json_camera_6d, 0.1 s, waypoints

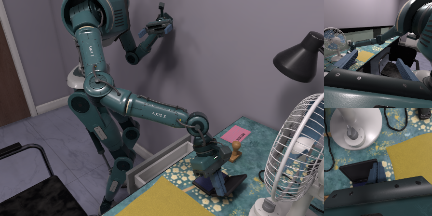R 171 239 697, 34 93 11, -73 34 -60, 2. L -38 -324 1038, -27 55 -79, -94 4 34, 110. Camera 1373, 0 -86 -50
{"right": {"position": [0.171, 0.239, 0.697], "rotation": [0.594, -0.121, -0.795, -0.728, 0.340, -0.595], "gripper": 0.002}, "left": {"position": [-0.038, -0.324, 1.038], "rotation": [-0.217, -0.838, -0.501, -0.938, 0.038, 0.344], "gripper": 0.110}}

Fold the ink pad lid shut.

{"right": {"position": [0.161, 0.223, 0.705], "rotation": [0.433, -0.442, -0.785, -0.724, 0.347, -0.595], "gripper": 0.000}, "left": {"position": [-0.037, -0.324, 1.038], "rotation": [-0.217, -0.837, -0.501, -0.938, 0.038, 0.344], "gripper": 0.110}}
